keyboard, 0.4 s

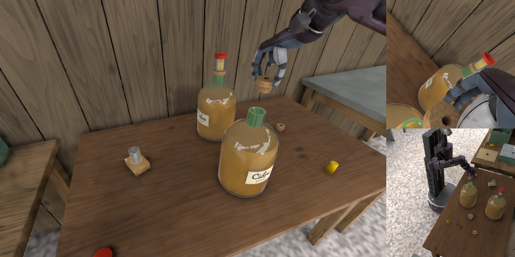R 174 170 426, 0 100 0, -47 0 88, 36, tips 12 10 104, 20 59 105, 5 59 105, -9 36 47, -18 35 43. Base. Head -13 37. Camera 1245, 0 60 80, 100 0 0

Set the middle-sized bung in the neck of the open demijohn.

> a2 f32 w3 x15
